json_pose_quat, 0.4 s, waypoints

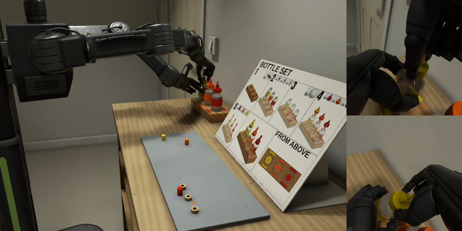R 692 -13 125, -1 1 -100, 99 12 -1, 14, tips 8 21 104, 14 58 105, 6 38 53, -8 36 47, -19 35 43. L 689 -11 80, 75 -33 -57, -40 -92 0, 39, tips 13 -15 104, 20 -65 105, 6 -66 105, -8 -34 52, -18 -33 47. Base. Camera 2 -1088 406, 42 85 -33, 89 -45 0
{"right": {"position": [0.692, -0.013, 0.125], "rotation": [0.007, -0.662, -0.749, 0.002], "gripper": 0.014, "thumb": [0.008, 0.021, 0.104], "index": [0.014, 0.058, 0.105], "middle": [0.006, 0.038, 0.053], "ring": [-0.008, 0.036, 0.047], "little": [-0.019, 0.035, 0.043]}, "left": {"position": [0.689, -0.011, 0.080], "rotation": [0.098, 0.867, -0.181, 0.454], "gripper": 0.039, "thumb": [0.013, -0.015, 0.104], "index": [0.020, -0.065, 0.105], "middle": [0.006, -0.066, 0.105], "ring": [-0.008, -0.034, 0.052], "little": [-0.018, -0.033, 0.047]}, "base": [0.000, 0.000, 0.000]}

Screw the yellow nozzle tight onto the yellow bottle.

{"right": {"position": [0.694, -0.012, 0.123], "rotation": [0.001, -0.880, -0.474, -0.001], "gripper": 0.000, "thumb": [0.018, 0.058, 0.086], "index": [0.019, 0.020, 0.084], "middle": [0.006, 0.038, 0.052], "little": [-0.019, 0.035, 0.042]}, "left": {"position": [0.690, -0.010, 0.078], "rotation": [0.098, 0.867, -0.181, 0.453], "gripper": 0.024, "thumb": [0.017, -0.054, 0.088], "index": [0.018, -0.044, 0.099], "middle": [0.005, -0.044, 0.098], "ring": [-0.008, -0.034, 0.049], "little": [-0.017, -0.033, 0.044]}}
